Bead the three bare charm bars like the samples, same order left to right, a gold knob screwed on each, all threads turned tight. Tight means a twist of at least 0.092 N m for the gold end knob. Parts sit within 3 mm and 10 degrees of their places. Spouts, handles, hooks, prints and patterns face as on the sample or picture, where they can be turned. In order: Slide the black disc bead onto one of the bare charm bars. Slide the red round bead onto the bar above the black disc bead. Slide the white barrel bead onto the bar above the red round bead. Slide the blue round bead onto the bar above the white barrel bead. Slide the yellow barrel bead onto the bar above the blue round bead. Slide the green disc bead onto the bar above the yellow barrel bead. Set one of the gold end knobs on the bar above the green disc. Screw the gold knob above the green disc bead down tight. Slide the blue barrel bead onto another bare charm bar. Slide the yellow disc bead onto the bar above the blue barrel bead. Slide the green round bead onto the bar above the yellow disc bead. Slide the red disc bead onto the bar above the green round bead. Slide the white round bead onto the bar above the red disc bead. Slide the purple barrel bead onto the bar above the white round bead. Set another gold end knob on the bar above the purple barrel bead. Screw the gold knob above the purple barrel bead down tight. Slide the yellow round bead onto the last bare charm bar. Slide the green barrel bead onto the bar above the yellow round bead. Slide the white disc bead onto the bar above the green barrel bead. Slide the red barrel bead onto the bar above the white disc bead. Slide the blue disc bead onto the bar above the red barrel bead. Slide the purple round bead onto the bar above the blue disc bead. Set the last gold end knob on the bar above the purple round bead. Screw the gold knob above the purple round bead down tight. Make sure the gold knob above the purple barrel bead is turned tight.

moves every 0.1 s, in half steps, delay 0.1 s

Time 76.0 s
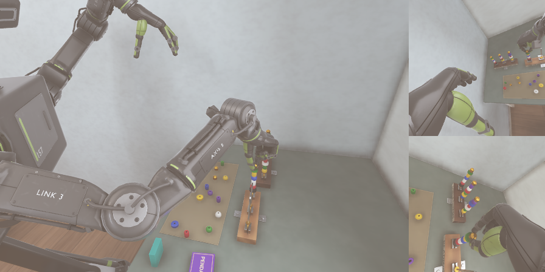C527 R535600394501600501572499569005t514532624i517559627m507544577r490540569l479539562e467577326 L464528442500600500403500477096t515512623i521394624m504394625r487393622l472396602e397508494

Rt502496500i499504500
Ri500504499
Rt496497499i505503499
Rt490501500i510500500
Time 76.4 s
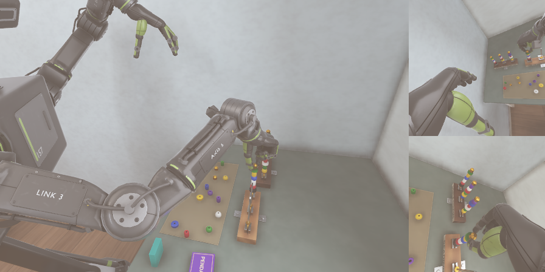C527 R535600394501600500572499569010t516529624i516563626m507544577r490540569l479539562e467577326 L464528442500600500403500477096t515512623i521394624m504394625r487393622l472396602e397508494

Rt487505500i512496500
Rt490507500i509493500
Rt496507500i503493500
Rt502506499i498494499
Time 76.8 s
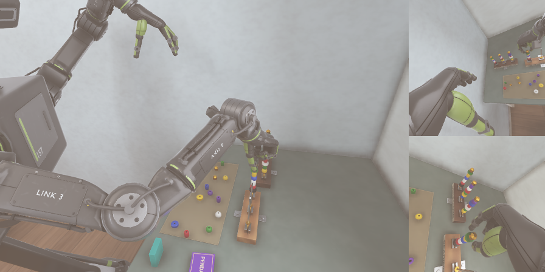C527 R535600394501600500572499569003t503534624i529558626m507544577r490540569l479539562e467577326 L464528442500600500403500477096t515512623i521394624m504394625r487393622l472396602e397508494

Rt505506500i495494499
Rt505503500
Ri497497499
Rt505501500i497498499
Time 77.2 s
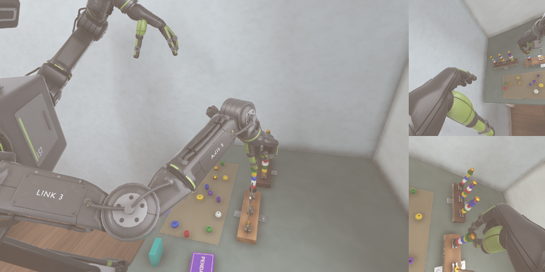C527 R535600394501600501572499569000t505537624i526555626m507544577r490540569l479539562e467577326 L464528442500600500403500477096t515512623i521394624m504394625r487393622l472396602e397508494

Rt506501499i497498499
Rt507501499i496499499
Rt508501499i495498499
Rt509502499i495498498
